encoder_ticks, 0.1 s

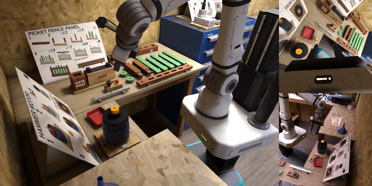R joints -8 4 108 -37 76 56, 484 -68 307, 3 -58 -81, -60 -66 45, 50. Torso joints 381. Camera 636 533 614, -29 -76 -58, -94 34 2
1952,2089,3273,1630,2911,2685,50,381

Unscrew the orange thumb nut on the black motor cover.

1961,2113,3248,1731,2864,2911,50,381
